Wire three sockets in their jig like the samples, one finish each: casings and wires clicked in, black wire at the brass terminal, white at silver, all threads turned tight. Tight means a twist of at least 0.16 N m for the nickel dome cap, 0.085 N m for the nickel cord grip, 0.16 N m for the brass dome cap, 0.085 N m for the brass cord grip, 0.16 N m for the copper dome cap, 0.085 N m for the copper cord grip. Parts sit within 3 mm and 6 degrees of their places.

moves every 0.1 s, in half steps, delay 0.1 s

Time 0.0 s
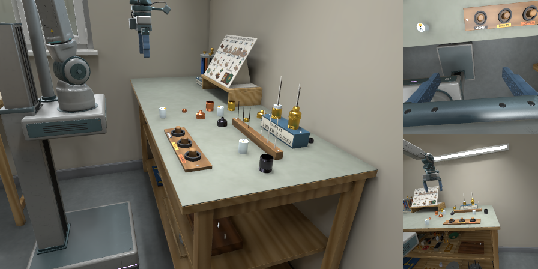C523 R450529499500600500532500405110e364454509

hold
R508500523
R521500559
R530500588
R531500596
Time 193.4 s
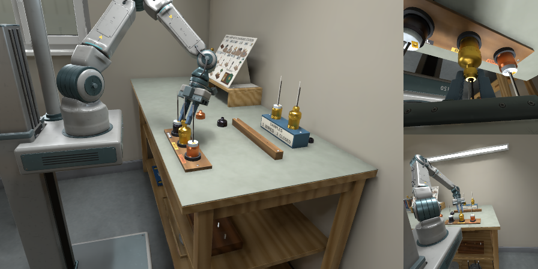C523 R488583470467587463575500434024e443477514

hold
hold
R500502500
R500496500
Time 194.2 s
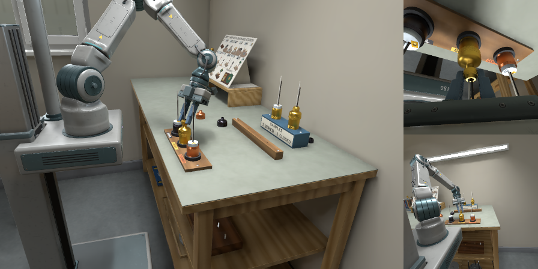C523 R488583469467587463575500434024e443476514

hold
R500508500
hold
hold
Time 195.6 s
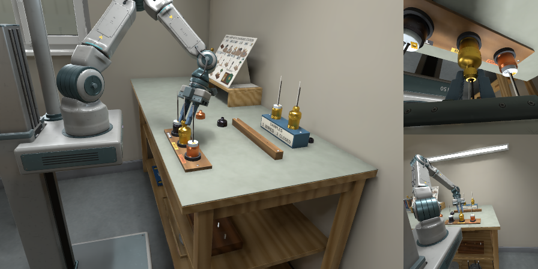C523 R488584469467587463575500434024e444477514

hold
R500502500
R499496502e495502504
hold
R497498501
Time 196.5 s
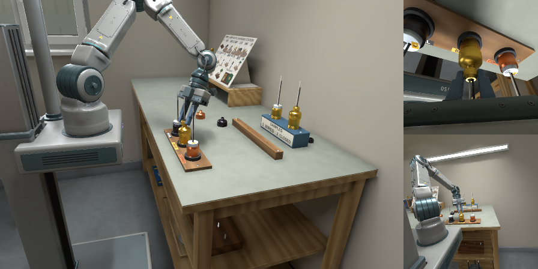C523 R488584470467587463575500434024e443477515

hold
R501502498
R501496498
R501494498
hold
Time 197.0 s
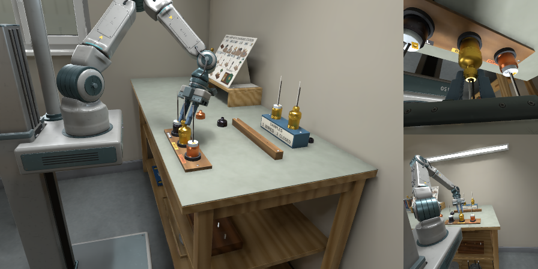C523 R488584470467587463575500434024e443477514

hold
hold
R500506500
R500512500
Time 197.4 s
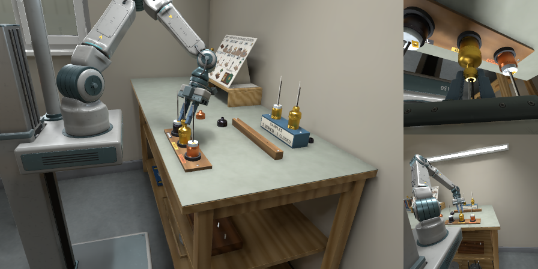C523 R488583470467587463575500434024e443476514

hold
hold
R500502500
R503496499
hold
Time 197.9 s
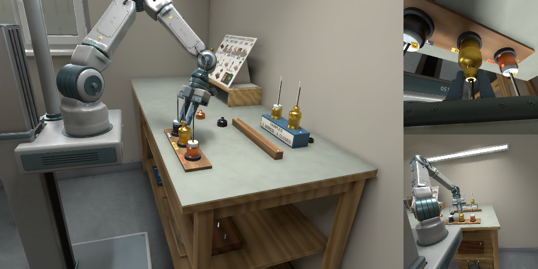C523 R488584470467587463575500434024e443477514

hold
R500506500
R500512500
hold
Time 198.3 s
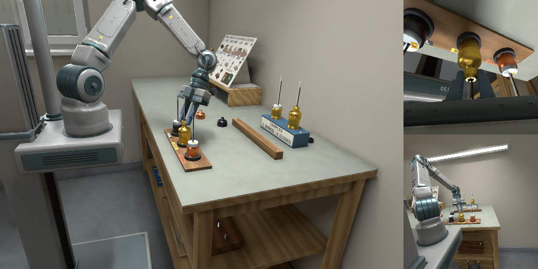C523 R488584470467587463575500434024e443477514

hold
R500502500
R500496500
hold
hold
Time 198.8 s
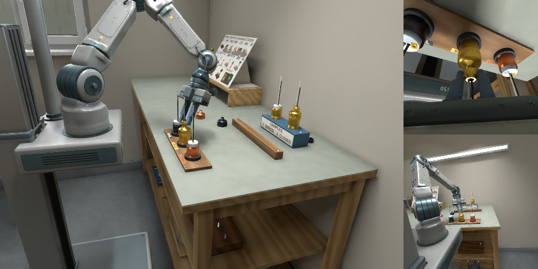C523 R489584470467587463575500434024e443477514

hold
hold
R500506500
R500510500
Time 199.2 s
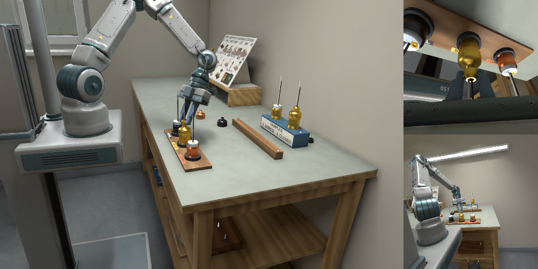C523 R488583470467587463575500434024e443476514

R500510500
hold
hold
R500500500
R500494500
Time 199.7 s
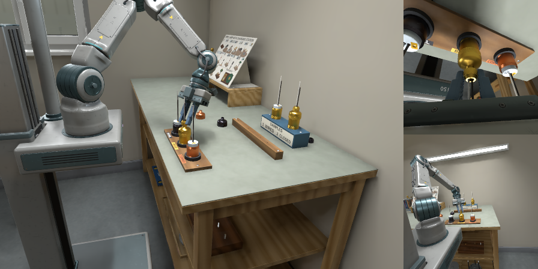C523 R488584470467587463575501434024e444477514

R499494502
hold
R500506500
R500510500
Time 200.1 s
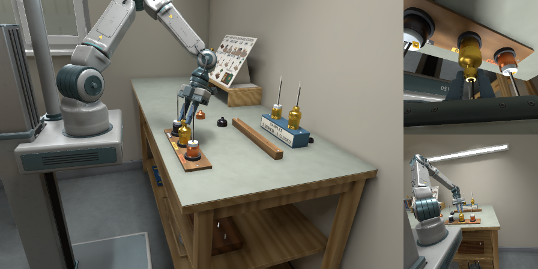C523 R488583470467587463575500434024e443476514

R500510500
hold
hold
hold
R500504500500526500500e520516506
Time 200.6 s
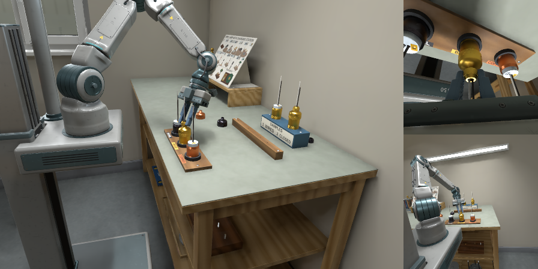C523 R488585470467587463575500434024e444477514

R499508502500556500500
R499510502499586502500
R498508504501606503500e566532483
R498508504502618501500e562528477
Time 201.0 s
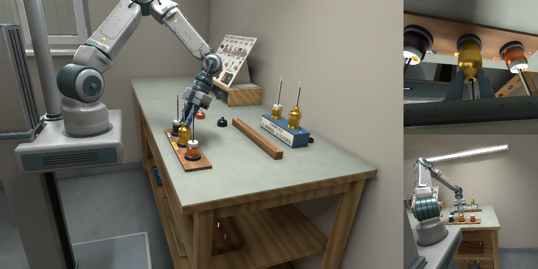C523 R488585470456587476549500413024e450481514

R500508504500618500500
R500508504500600500500
R501508503499576502500
R501508503499544502500
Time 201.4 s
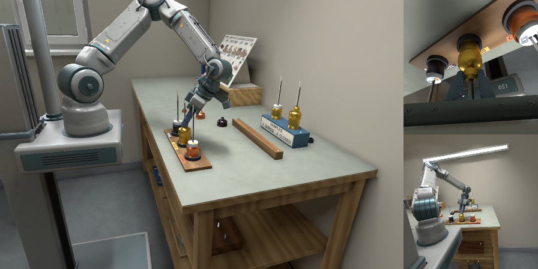C523 R488586471451586510480501402024e460484508

hold
hold
R498506499499464497510e491506518
R498506499499424497507
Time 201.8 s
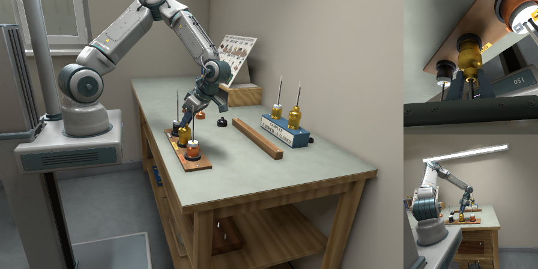C523 R488586471454586523455500411024e462484506

R496500498501394498500
R498494495501384498500e450484530
R501496494501380498500
R502500496499380497500
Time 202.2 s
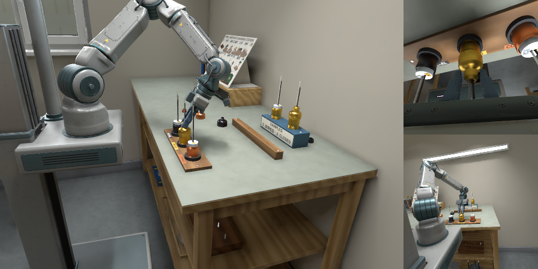C523 R488586470451587492518501402031e455483512

R504500497501388498500e432468513
R502500496500410500483
R501504498498476499500
R499508502500544500500
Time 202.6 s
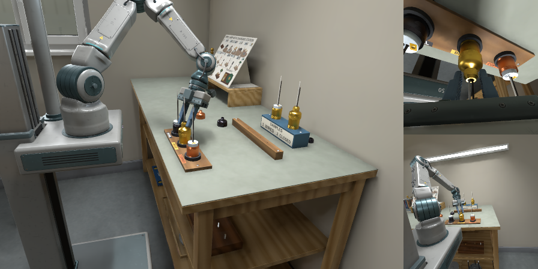C523 R488586470470587460581501441024e443477515

R496510503499594502500
R497512505499616502500e574540492
R497512505499624502500e572538484
R497512505500626500500e563528475
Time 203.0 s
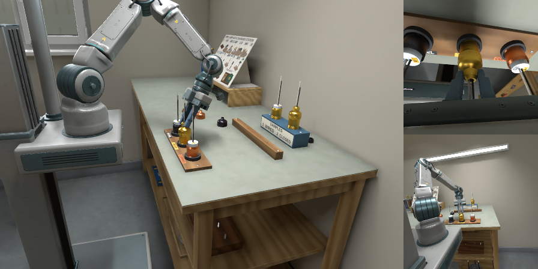C523 R488586470455586478545500411024e451482514

R499512506500620500500e548516469
R500510504500600500500e535508473
R499506502500532500500e511504492
R498502499500458500510
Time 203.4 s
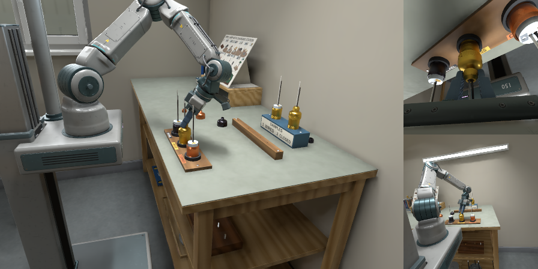C523 R488586471451586513475501403024e461485508

R499500497498406499507
R500498496501386498500e452486531
R503498495501380498500
R503498495501380498500
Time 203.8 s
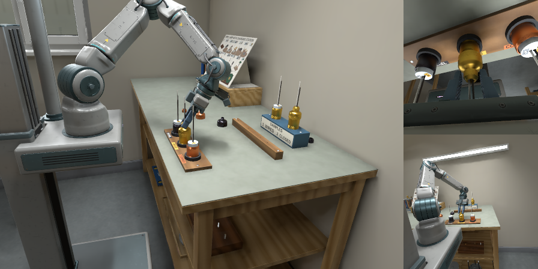C523 R488586470451587492518501402031e455483512

R504500497501390498500e431468515
R501500498500410500483
R500504500498476499500
R499508502500544500500
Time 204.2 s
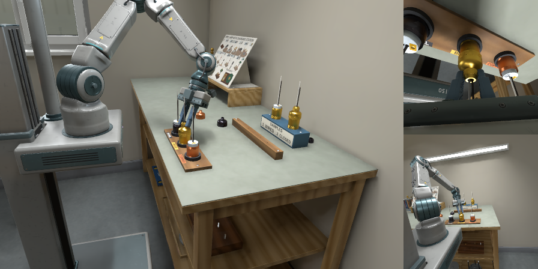C523 R488586470468587463577501436024e443477515

R496510503499594502500
R497510505499616502500e574542492
R497512505499626502500e572538484
R499512506499626502500e563530475
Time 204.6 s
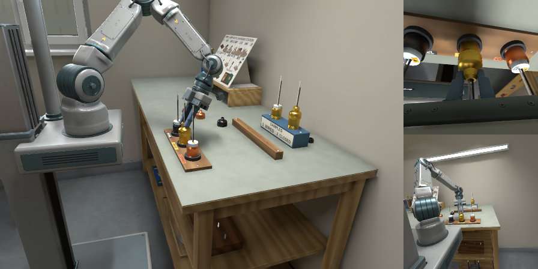C523 R488586470455587478545501411024e451481514

R500512504499618502500e550518470
R500510504499600502500e534510475
R499508502498532499500e510504494
R499504497498458499510e487500516
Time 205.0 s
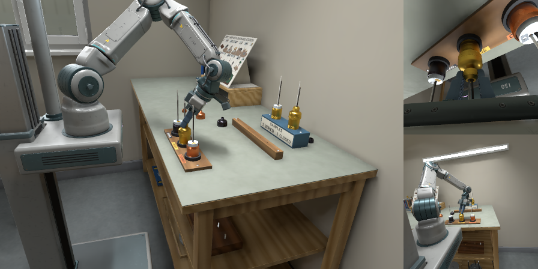C523 R488586471451586513476501403024e461485508

R499502497498406499507
R500498496500388500500e454488532
R503496495501380498500
R503498495501380498500
